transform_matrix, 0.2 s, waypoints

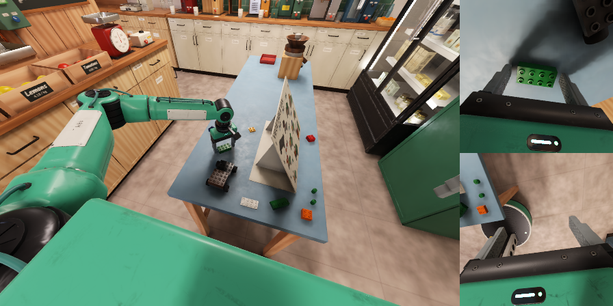R 402 -423 272, 0 0 -100, 0 -100 0, 110. L 600 199 18, 0 1 -100, -69 73 1, 84. Base. Head 17 50. Camera 128 22 573, 61 19 -77, 30 -95 0
right matrix: 1.000 0.000 -0.002 0.402 0.000 -1.000 0.001 -0.423 -0.002 -0.001 -1.000 0.272; gripper: 0.110
left matrix: -0.726 -0.687 -0.003 0.600 -0.687 0.726 0.005 0.199 -0.002 0.006 -1.000 0.018; gripper: 0.084
base: 0.000 0.000 0.000
head: 0.301 0.868

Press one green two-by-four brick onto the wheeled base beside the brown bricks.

right matrix: 1.000 0.000 -0.001 0.402 0.000 -1.000 0.001 -0.423 -0.001 -0.001 -1.000 0.272
left matrix: -0.735 -0.678 -0.001 0.601 -0.678 0.735 0.005 0.199 -0.002 0.004 -1.000 0.019; gripper: 0.051
base: 0.000 0.000 -0.001
head: 0.289 0.865
